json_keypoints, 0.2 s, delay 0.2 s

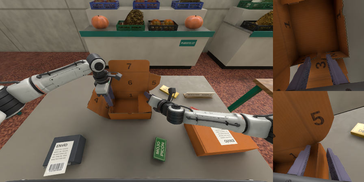R 544 -83 81, 82 28 -50, 0 -88 -48, 45. L 494 151 86, 0 -5 -100, -100 1 0, 43. Base. Head 0 48. Camera 145 -1 557, 67 0 -74, 0 -100 0
{"right": {"points": [445.8, -116.4, 141.1, 544.2, -54.7, 96.6, 544.1, -111.7, 65.1]}, "left": {"points": [493.4, 157.2, 206.2, 462.2, 151.8, 86.2, 525.4, 151.0, 86.4]}, "base": [0.0, 0.0, 0.000], "head": [0.001, 0.836]}

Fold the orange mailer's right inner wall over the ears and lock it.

{"right": {"points": [447.6, -88.4, 115.9, 544.4, -45.3, 51.9, 544.2, -105.4, 40.4]}, "left": {"points": [495.0, 160.0, 185.2, 460.4, 155.6, 65.9, 525.2, 155.0, 64.7]}}
